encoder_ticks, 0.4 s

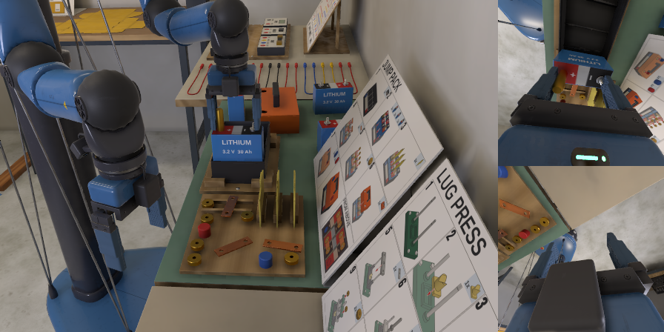R joints 26 20 83 0 -103 -26, 511 -425 133, 0 0 -100, 0 -100 0, 94. L joints -32 20 86 0 -106 -39, 485 -38 148, 1 0 -100, 95 33 1, 82. Torso joints 843. Base. Camera 904 -835 570, -38 77 -51, 91 42 -4
2343,2281,2989,2048,874,1753,94,1682,2280,3021,2046,846,1605,82,843,0,0,2048

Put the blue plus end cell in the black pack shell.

2343,2279,2992,2048,873,1753,94,1682,2271,2977,2045,899,1606,70,844,0,0,2048
